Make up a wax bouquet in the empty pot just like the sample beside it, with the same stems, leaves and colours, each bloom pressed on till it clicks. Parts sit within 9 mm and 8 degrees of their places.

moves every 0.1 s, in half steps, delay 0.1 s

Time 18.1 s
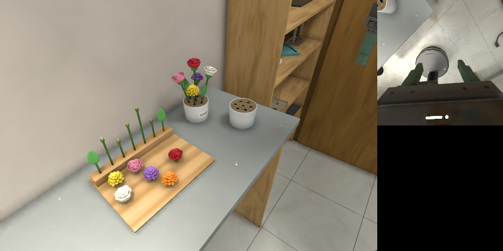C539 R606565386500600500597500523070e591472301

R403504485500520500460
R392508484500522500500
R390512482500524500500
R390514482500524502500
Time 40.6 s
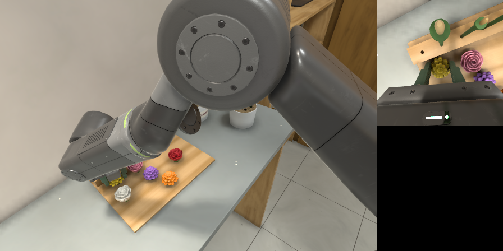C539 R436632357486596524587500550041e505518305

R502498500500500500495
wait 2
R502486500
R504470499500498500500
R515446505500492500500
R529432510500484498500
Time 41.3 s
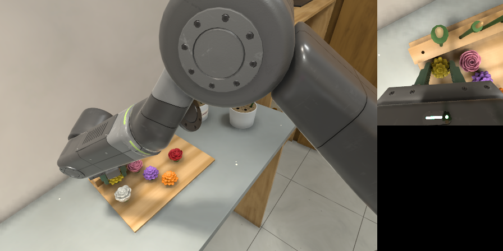C539 R436629357486596524586500550040e507516305

R544434517497474496500
R554446524497466496500
R557460527497464496500
R557470527497464496500
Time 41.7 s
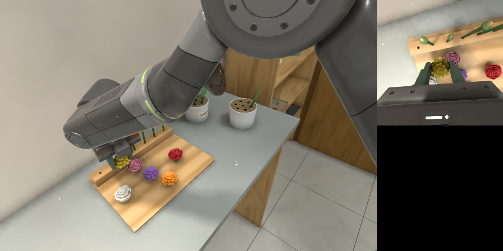C539 R444616361484597520576500566040e516506306

R555476527498464498500
R551474530498464500500
R545470531498464500500
R540466535500462498500
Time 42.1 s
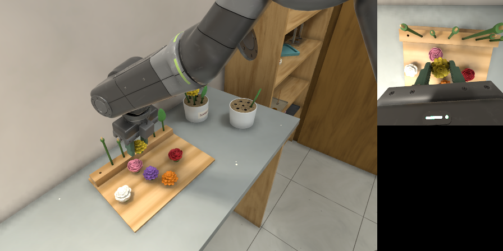C539 R457610368480597512552500585040e527498312

R533462540500462500500
R523458544500464502500
R514450550500464502500
R507444554500464502500
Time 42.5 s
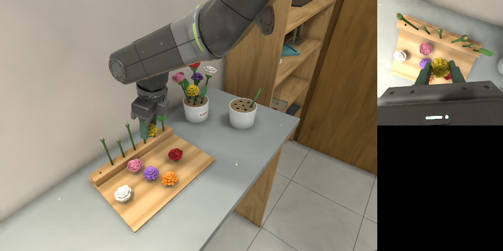C539 R462603376477597506530501596040e531497316

R498444560500464502500
R490446561501464504500
R483466557501466504500
R482486549501470504500
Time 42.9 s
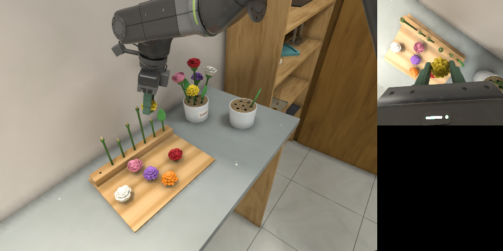C539 R461591389474597500502501600040e533500323

R483508528501482504500
R492518510
R498512498502498502500
R500502498
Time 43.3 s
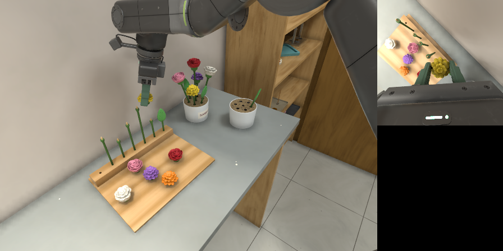C539 R458592396473596496488500599040e530506329

hold
hold
hold
R506508499
R508524500
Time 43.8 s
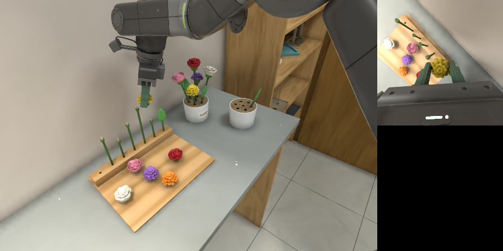C539 R458592396473596497487500599040e529506329

R506544501
R506556499
R504550499
R504534499
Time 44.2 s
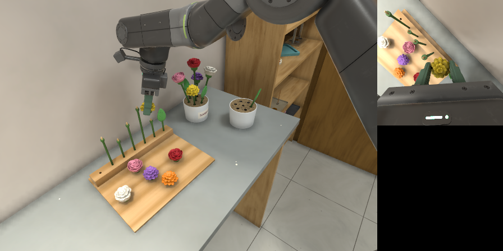C539 R458601397473596497487500599040e528509331

R504520499
R504512499
R502506498
R502500498
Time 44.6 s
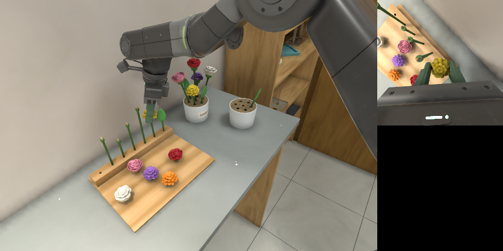C539 R459607397473596497487500599041e527511332

hold
hold
R502500500
R502504500
R502508500
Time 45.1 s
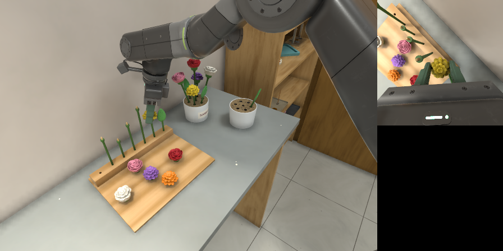C539 R458608397473596497487500599041e527511332

R504512499
R502516498
R502520498
hold
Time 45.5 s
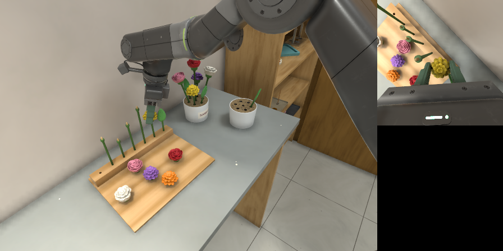C539 R458608397472596497487499599041e526512332

hold
R504506497498500498500
R504492497
R502460498
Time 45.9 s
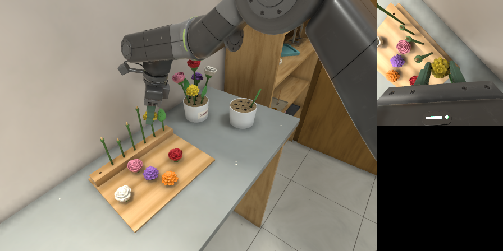C539 R459608397472596497487500599041e526512332

R506426499
R522408499502504500500
R541410502504508501500
R566430505506512501500
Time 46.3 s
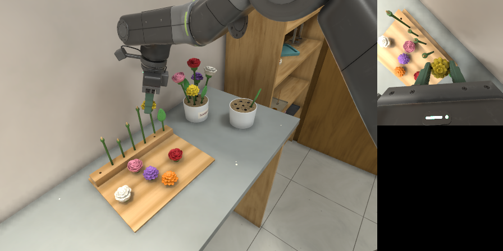C539 R460596397473596497488500599041e530506330

R588454508508516500500
R598480510508518500500
R602498509511518502500
R604508509511518502500
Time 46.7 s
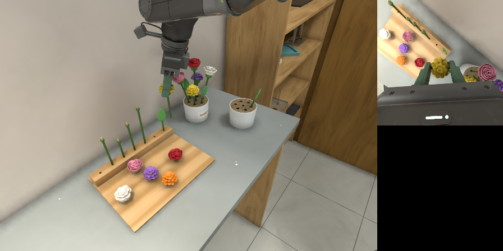C539 R477585399472596506500494600041e542494324

R606512509511518502500
R604512509509520502500
R602510509509520504500
R604506511511518504500
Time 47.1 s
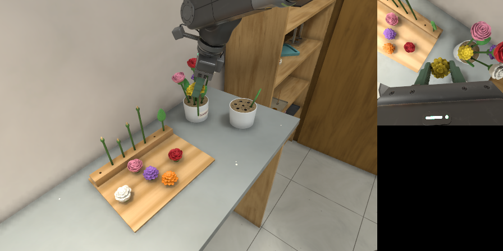C539 R502588402471594518516486598041e557484319

R604502509511518504500
R604492509509518504500
R602486509509518504500
R594488509509516504500
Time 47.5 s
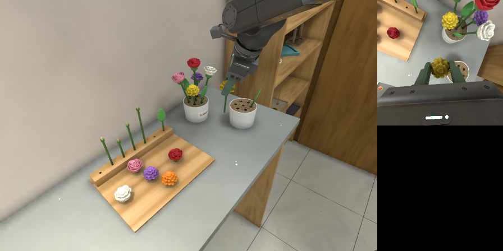C539 R522588404471592528528480594041e565480316

R580496510507514505500
R551506510505510503500
R524514507
R507512503
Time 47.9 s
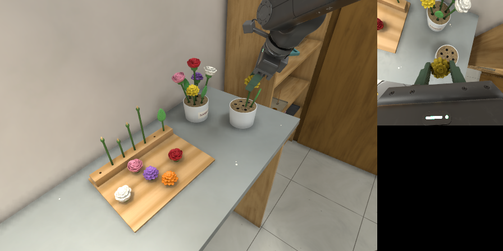C539 R539588407471589536538477589041e572478314

hold
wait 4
R500498498
hold
R500500498
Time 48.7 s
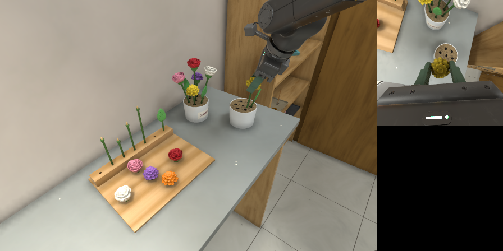C539 R539589407471589536539476589041e572478315

hold
hold
R500504500
R499510504
R499522506502502502500
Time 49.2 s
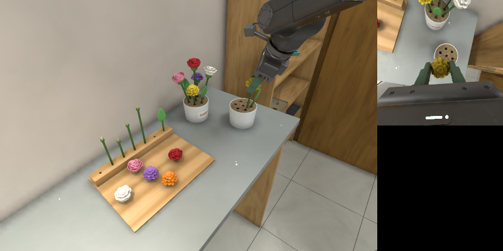C539 R539590407471589536539477589041e571479317

R500532508
R500538510500500500500
R500538510
R499530506
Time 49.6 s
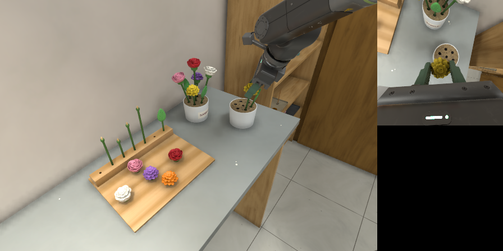C539 R539596410471588537539476589041e570481321

R500522502500500500512
R502510500
hold
hold
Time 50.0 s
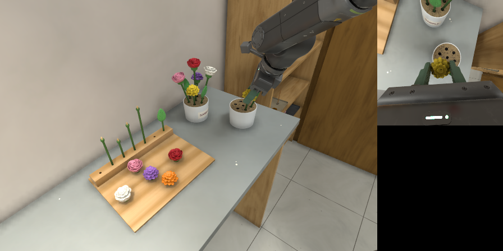C539 R539602411471589536539476589051e568484325

hold
hold
R503488495500500500488
R508474488
R516452478
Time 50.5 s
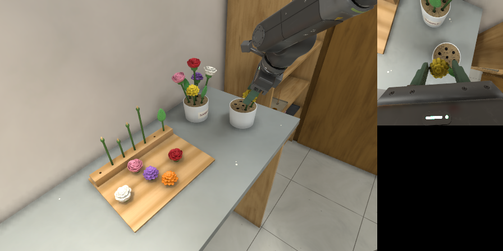C539 R539599410471589536539476589041e569482323

R515438472500502500500
R476452474496512503497
R433476481493520506500
R404500489491524506496
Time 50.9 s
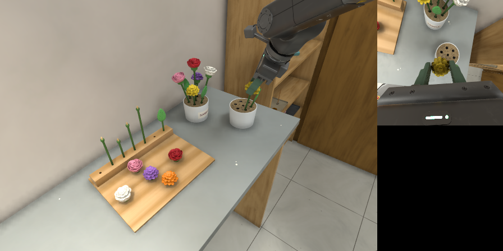C539 R537590406472589537545478587041e571479315

R399510494491526506490
R399514496491528506500
R399514496491528506500
R416512497493522506500
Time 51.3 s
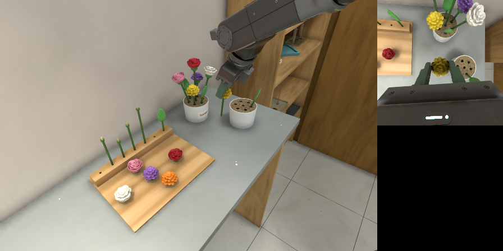C539 R515592404476590535562486577040e561482317

R457504499
hold
hold
hold
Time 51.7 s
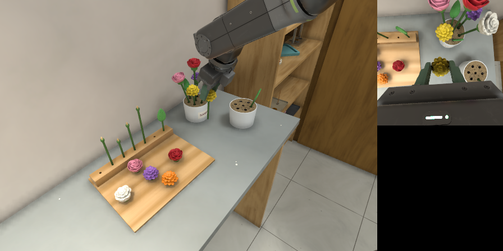C539 R506593404477591535567489573040e554485318

R502496500500500500506
R506488499500500500504
R518478496502498500500
R546476497504492499500
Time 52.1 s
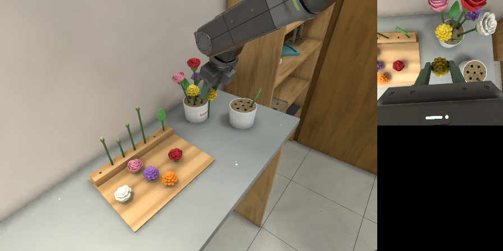C539 R507591404477591535567489573041e556484317

R575480499505486497500
R596478500507484496500
R602474499509482496500
R598476500509484496500
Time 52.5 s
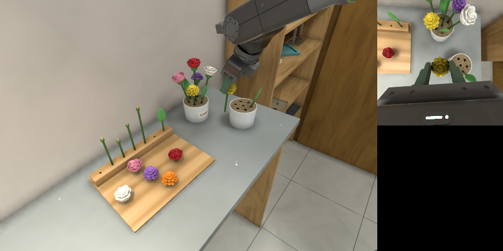C539 R523587405475589537559484579041e564480314

R586484502507486494500
R556500505505490495500
R527514505
R509512502
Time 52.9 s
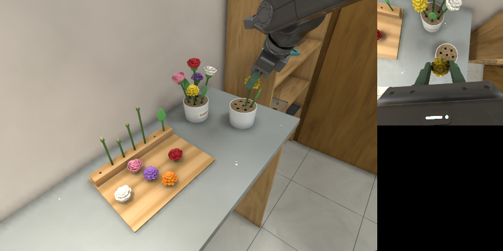C539 R539586406474588539551479583041e572477311

hold
hold
R500504500
R500512502
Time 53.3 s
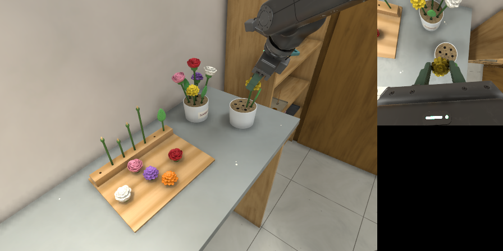C539 R539587406474588539551478583041e572477312

R499522504
R499530506
R500536508502498500500
R500538510
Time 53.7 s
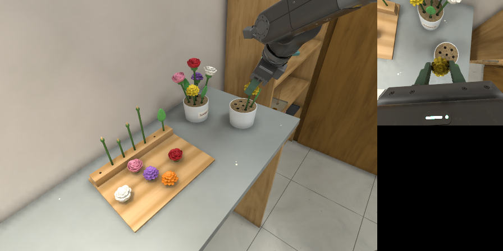C539 R539594408474588539550478583041e570480317

R500532508
R501524506500500502512
R502512502
R502502498
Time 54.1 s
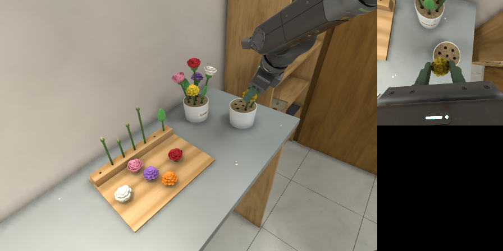C539 R539599410473588539550478584041e568482321

hold
hold
hold
R505486493
R509470486
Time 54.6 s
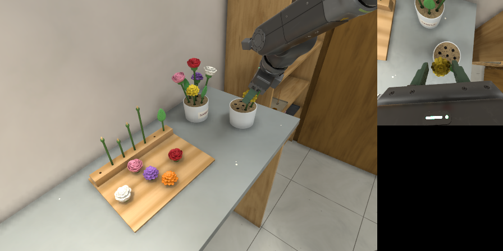C539 R539599409473588539550478584053e568482322

R515446474498502500500
R514432469498506500500
R494442473494518501500
R472466481490530502500
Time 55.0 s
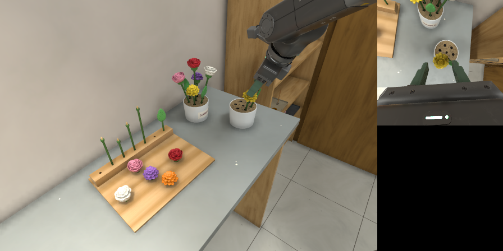C539 R541589405474588539552479583053e573477313

R458484492488536502500
R454494495488536502500
R454500497490536502500
R455502499492538502500
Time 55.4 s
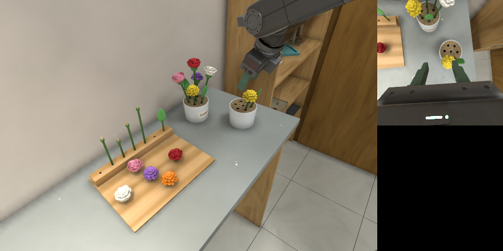C539 R533584402482591537571486569053e569477310

R453502500492538502500
R451504500495538503500
R451506500495538503500
R453506500495538503477
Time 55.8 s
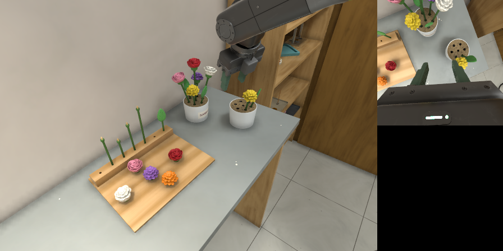C539 R523585403492593536588490546053e562480313

R453506500496538503500
R453506502498538500500
R453506502498538500500
R453506500498538502500
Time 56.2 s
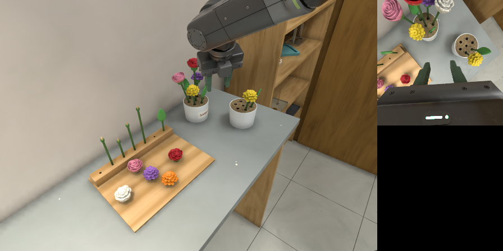C539 R510587403502594534598492516030e551486317

R453506500500538502500
R453506500500538500500
R453506502500538500500
R453504502502536502500
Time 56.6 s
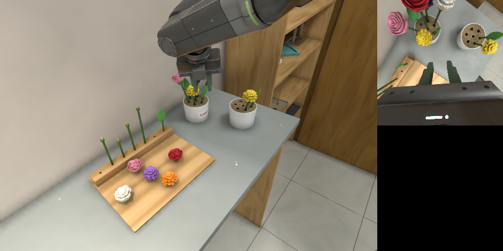C539 R501589403510594532599492490030e543490319

R455504501504536501500
R453504500504538499500
R453506500506538499500
R453506502506536501500
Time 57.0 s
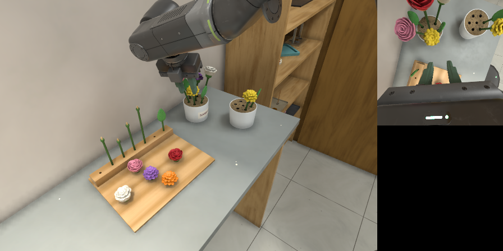C539 R490590404519594529592493462030e534498322

R455504501506536501500
R453506502508538498500
R453508500510538498500
R453510502510536498500
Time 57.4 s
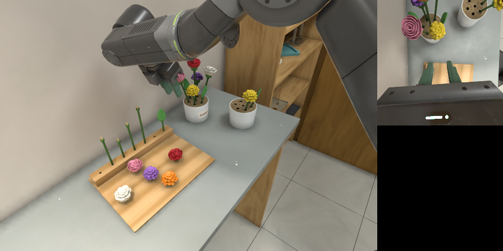C539 R479591404528592527578495437030e523509325

R457514501510532498500
R464520501508530498500
R476522501506522501500
R487520499504510501500
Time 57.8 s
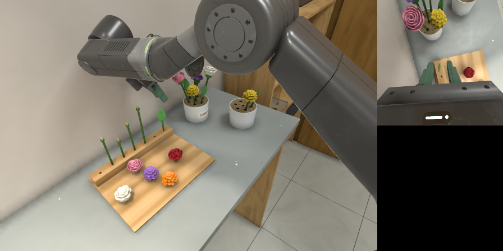C539 R468596405537589525557499418030e512526328

R497510496502504500500
hold
hold
R502498500
